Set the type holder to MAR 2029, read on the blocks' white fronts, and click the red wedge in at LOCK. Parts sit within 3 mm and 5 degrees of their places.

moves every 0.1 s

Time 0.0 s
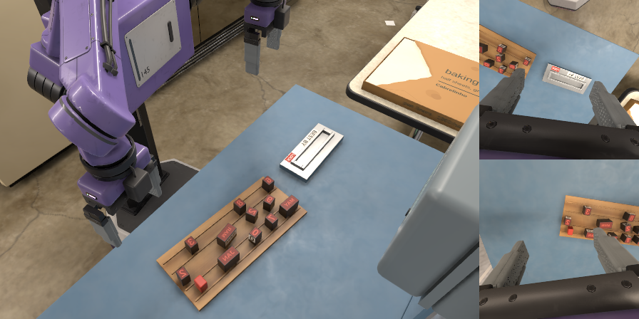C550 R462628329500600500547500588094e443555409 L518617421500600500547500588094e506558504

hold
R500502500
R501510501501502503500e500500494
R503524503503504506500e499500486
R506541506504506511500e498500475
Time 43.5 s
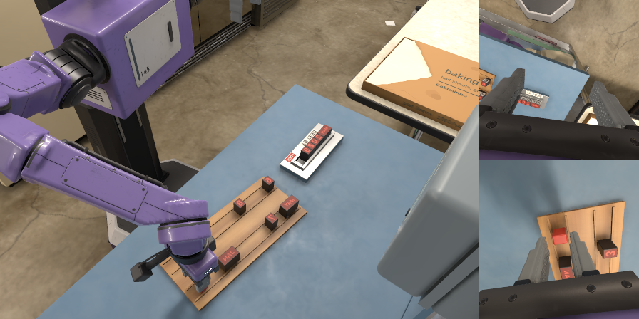C550 R483676322500600500432500573032e411585344 L510617473500600500547500588094e516579555

R500522500
R500522500
R500519500
R500513500
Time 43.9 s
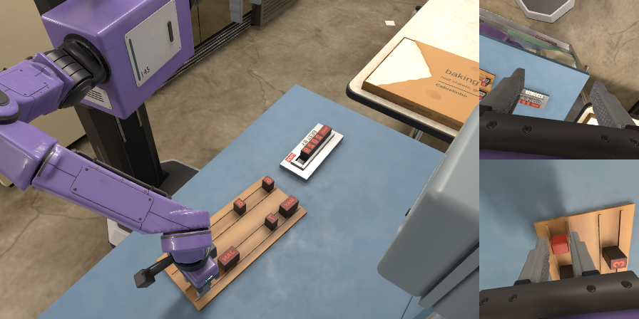C550 R483684322500600500433500574032e413587343 L510617473500600500547500588094e516579555

hold
hold
hold
hold
R500500500500500500468
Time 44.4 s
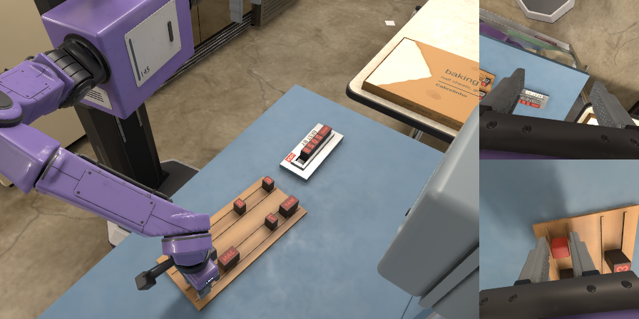C550 R483685322500600500433500574032e414588343 L510617473500600500547500588094e516579555

hold
hold
hold
R500495500
R500486500
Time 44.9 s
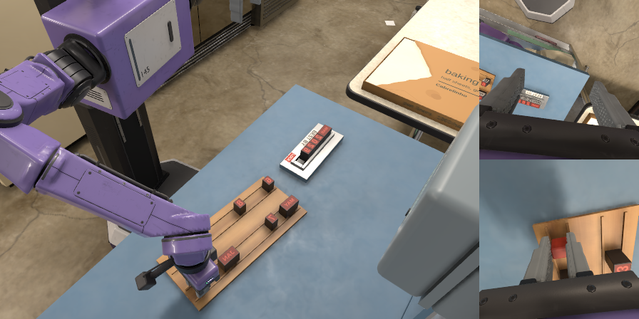C550 R483685322500600500433500574023e414588343 L510617473500600500547500588094e516579555

R500474500e490492504
R500462500e487489506
R506459509
R517464524500499500500
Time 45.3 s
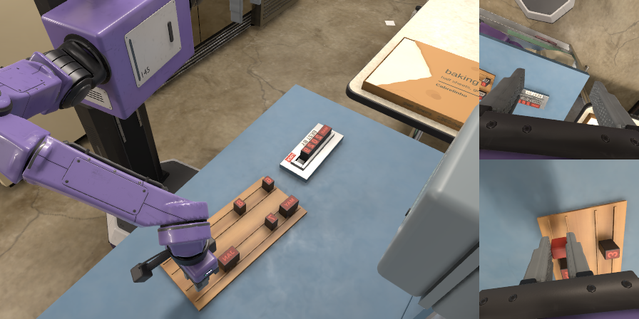C550 R483675322500600500433500574023e410585344 L510617473500600500547500588094e515579555

R530475542500498500500
R542487557500497500500
R548495565501496500500e545484517
R551499569501496500500e550488519
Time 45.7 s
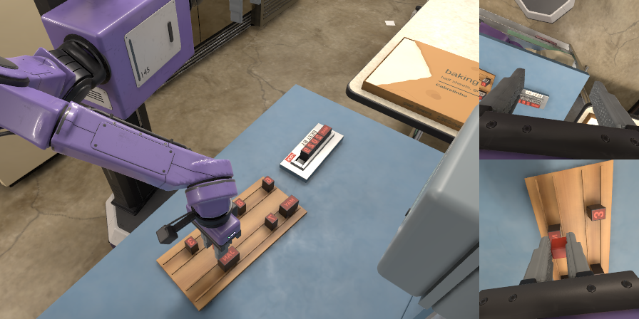C550 R495669338500600499431500572023e420578350 L510617473500600500547500588094e515579555

R552500570501496500500e552492522
R552500571501496500500e554494526
R552500572500496499500e554497529
R552500572500496499500
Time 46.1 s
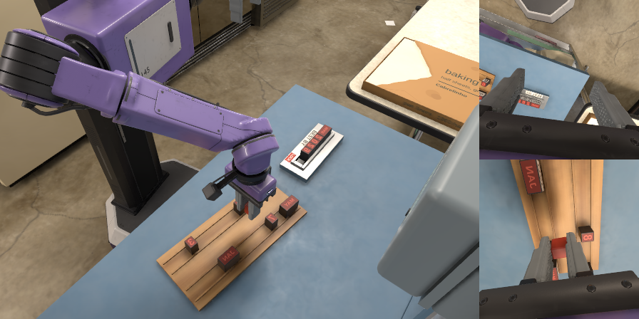C550 R512669360499600500428500569023e438575357 L510617473500600500547500588094e515579555

R552500572500496499500
R552500571501496499500
R552500571501496499500
R553500571501496499500
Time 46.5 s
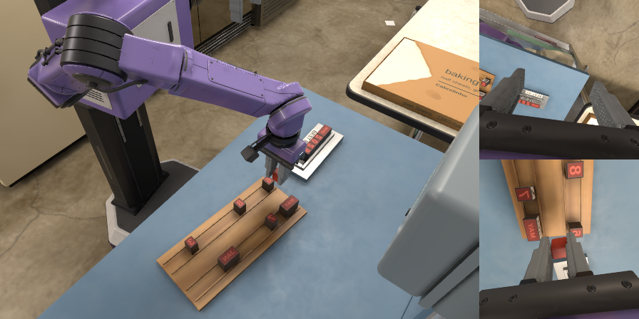C550 R526669380499600499425500566023e455577370 L510617473500600500547500588094e515579555

R548505565e544521540
R540514554500497499500
R527522537
R515527520
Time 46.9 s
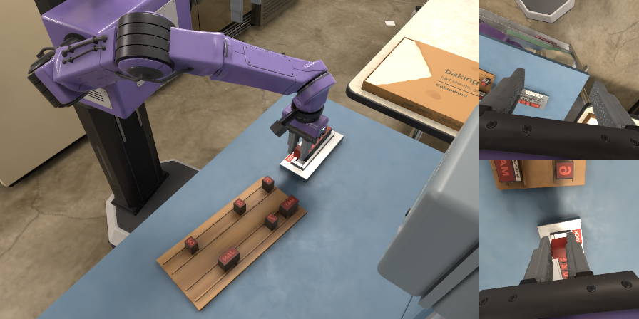C550 R542672401499600499422499563023e468584382 L510617473500600500547500588094e516579555

R507523507
R502515501
hold
hold
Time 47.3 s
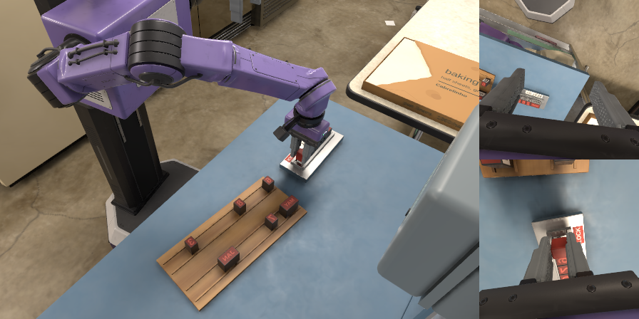C550 R544678403500600500422500563023e471587383 L510617473500600500547500588094e516579555

hold
hold
R501502501
R503505503
R503507503
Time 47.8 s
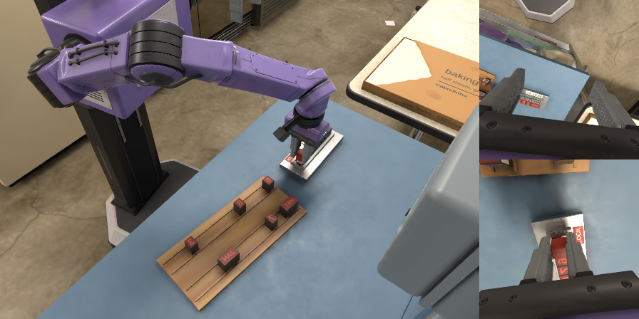C550 R544679403500600500422500563023e471588384 L510617473500600500547500588094e516579555

R502509502
R501509500
R500509500
hold
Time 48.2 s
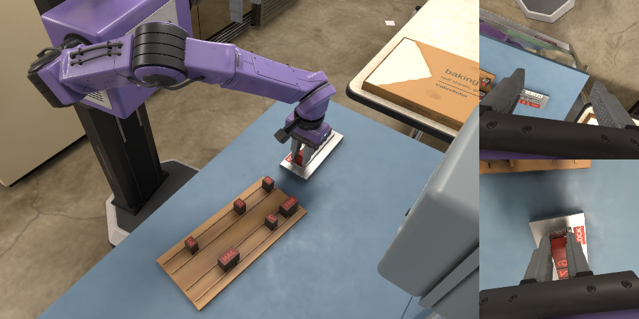C550 R545681404500600499422500563023e472589384 L510617473500600500547500588094e516579555

hold
R501502500501500500500
R500500500
hold
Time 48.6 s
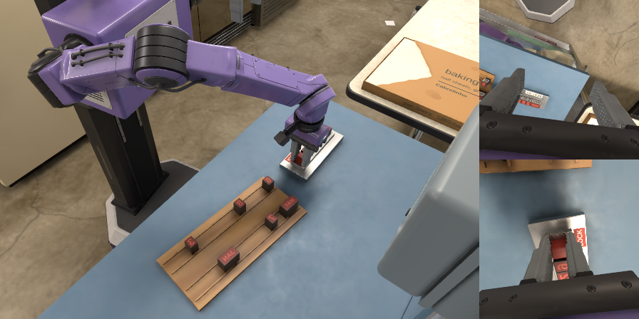C550 R545683404500600500422500563023e472590384 L510617473500600500547500588094e516579555

hold
R500503500
R500506500
R500508500
R500511500
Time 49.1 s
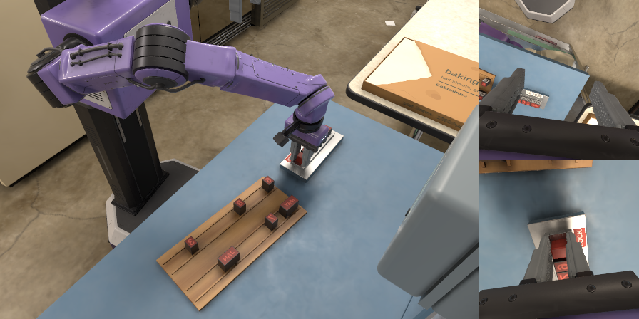C550 R545683404500600500422500563023e472590384 L510617473500600500547500588094e516579555

hold
R500510500
R501506500
R500502500
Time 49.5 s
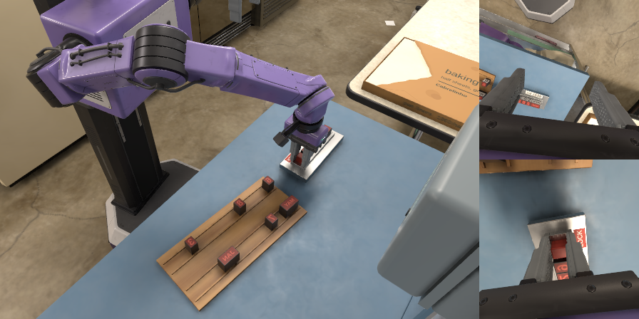C550 R544683404500600500422500563023e473590384 L509617473500600500547500588094e516579555

R500499500
R500497500
hold
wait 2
R501497500500500500517
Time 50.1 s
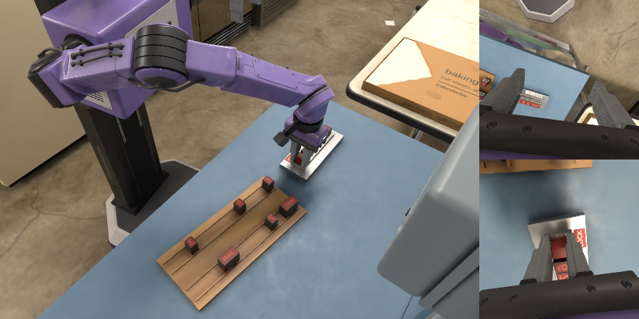C550 R544683404500600500422500563023e472590384 L510617473500600500547500588094e515579555

hold
hold
hold
R500497500
hold
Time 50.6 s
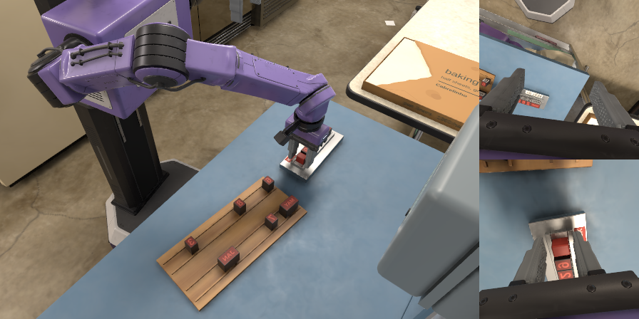C550 R545682404500600500422500563040e472589384 L510617473500600500547500588094e516579555

R499496500
R499490500
R500480500
R500471500
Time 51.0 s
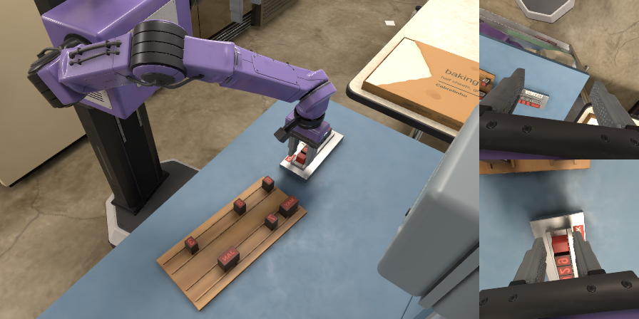C550 R545680404500600500422500563040e472588384 L510617473500600500547500588094e516579555

R499462504500500500514
R496454511e488479503
R493448522500500500529e487476508
R489445534e486474513
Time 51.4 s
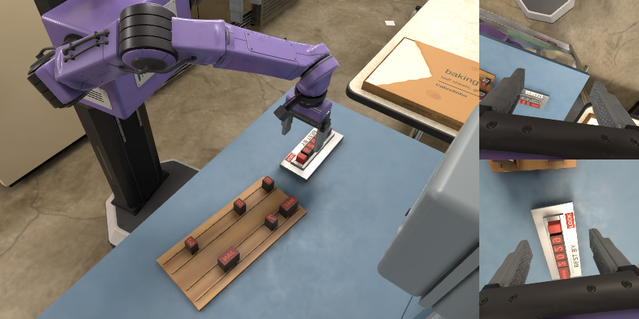C550 R544664408500600500422500563083e468581385 L510617473500600500547500588094e516579555

R488451537500500500511
R489461533
R493475523500500501500
R497487512
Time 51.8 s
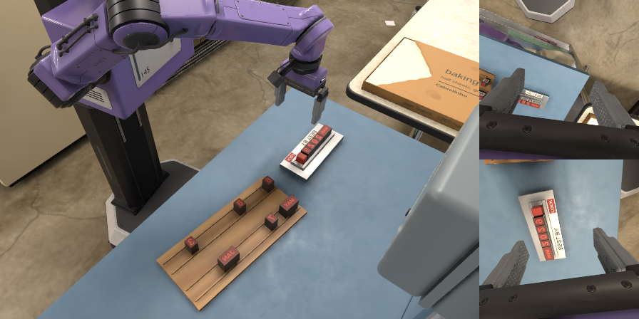C550 R540651418501600500422501563094e464574390 L510617473500600500547500588094e515579555

hold
hold
R499500500
hold
hold
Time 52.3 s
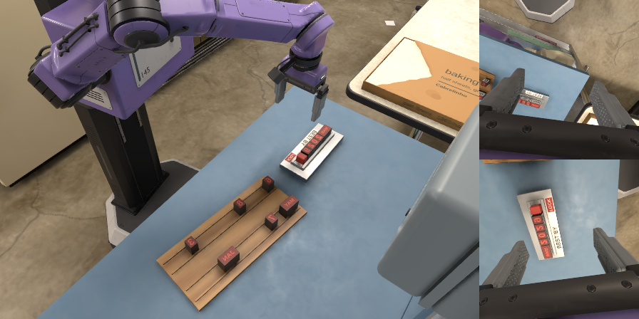C550 R540651418500600500422500563094e464574390 L510617473500600500547500588094e515579555

hold
hold
hold
hold
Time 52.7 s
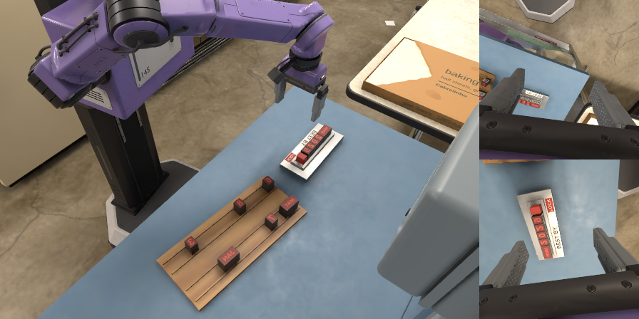C550 R540651418500600500422500563094e464574390 L510617473500600500547500588094e515579555

hold
hold
hold
hold
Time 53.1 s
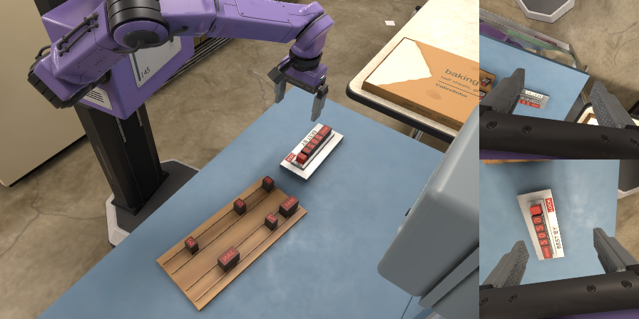C550 R540651418500600500422500563094e464574390 L510617473500600500547500588094e515579555

done
